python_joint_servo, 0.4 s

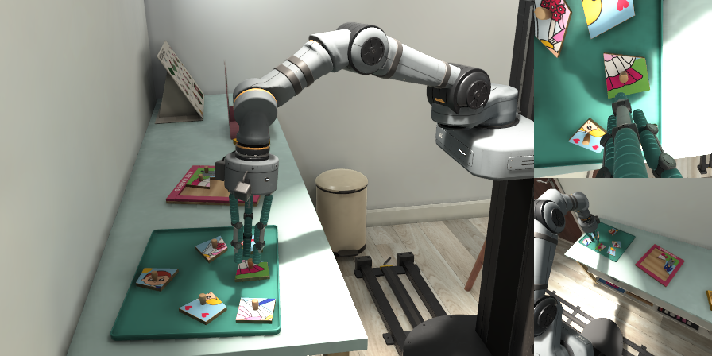R joints -41 20 59 59 -15 65 62, 668 298 65, 11 8 -99, -87 -48 -14, 24. Torso joints 716. Base. Camera 691 1243 614, -7 -92 -38, -99 9 -5
arm.servo_j([-0.707, 0.346, 1.023, 1.022, -0.261, 1.130, 1.091])
arm.gripper.move(0.024)
torso.move(0.716)
base.move(0.000, 0.000, 0.000)

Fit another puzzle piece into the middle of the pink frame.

arm.servo_j([-0.679, 0.161, 1.156, 0.748, -0.294, 1.248, 1.008])
